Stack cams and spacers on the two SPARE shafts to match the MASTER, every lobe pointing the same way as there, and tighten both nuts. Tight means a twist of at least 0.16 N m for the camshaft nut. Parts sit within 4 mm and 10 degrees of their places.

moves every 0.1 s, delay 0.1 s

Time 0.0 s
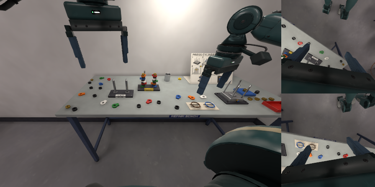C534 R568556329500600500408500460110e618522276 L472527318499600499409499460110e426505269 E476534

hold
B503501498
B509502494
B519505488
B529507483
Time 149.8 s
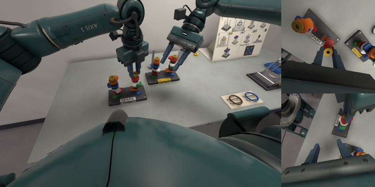C554 R525566326457582462434500575054e606519297 L491576325500600500582500558026e422533296 E489553

L500502499500559500500
L500502499500559501500
L500502499500558501500
L500502499500557501500
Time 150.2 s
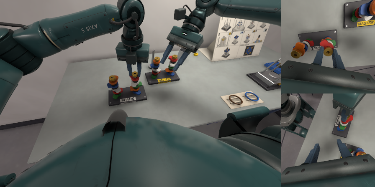C554 R525566326457582462434500575054e606519297 L491576325500600500597500476026e422533296 E489553

L499502499500558500500
L499502499500559500500
L499502499500558501500
L499502499500557501500
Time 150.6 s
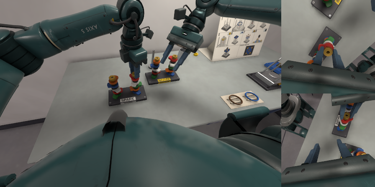C554 R525566326457582462434500575054e606519297 L491576325501600500545500411026e422534296 E489553

L499502499500558501500
L499502499500558501500
L499502499500558501500
L499502500500558500500
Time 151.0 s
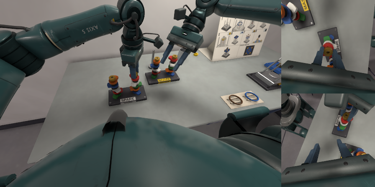C554 R525566326457582462434500575054e606519297 L491576325500600500463500407026e423535297 E489553

L499502500500558500500
L499502500500558500500
L499502500501558501500
L499502500501558501500
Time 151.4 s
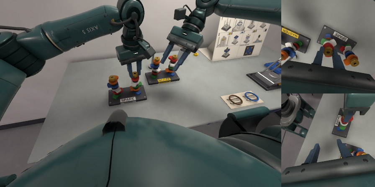C554 R525566326457582462434500575054e606519297 L491576325500600500405500467026e423535297 E489553

L499502500500558501500
L499502500500558501500
L500502500500558501500
L500502500500555501500
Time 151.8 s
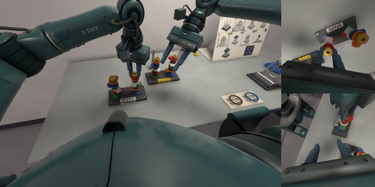C554 R525566326457582462434500575054e606519297 L491576325500600500413500550026e423536297 E489553

L500501500500537500500
L500501500500518500515
L500501500500507500510
hold
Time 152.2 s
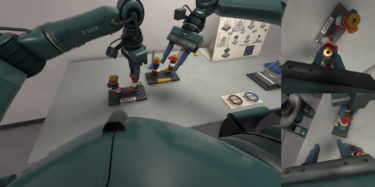C554 R525566326457582462434500575054e606519297 L491577325500600500445500583031e423536297 E489553

hold
L500500500500495500500
L500500500500475500500e498492499
L500500500500453500500
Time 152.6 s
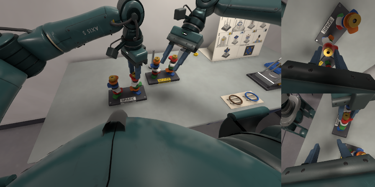C554 R525566326457582462434500575054e606519297 L492577324500600500439500580036e423536297 E489553

L500499500500443500500
L500500500500441500500e499494499
L500500500500441499500
L500500500500441499500
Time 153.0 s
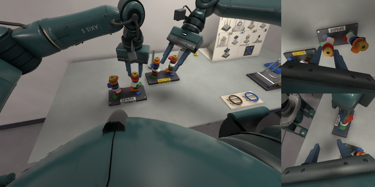C554 R525566326457582462434500575054e606519297 L491577324500600500400500508036e422533296 E489553

L500500500499441499500
L500500500499440499500
L500500500500440500500
L500500500500441500500
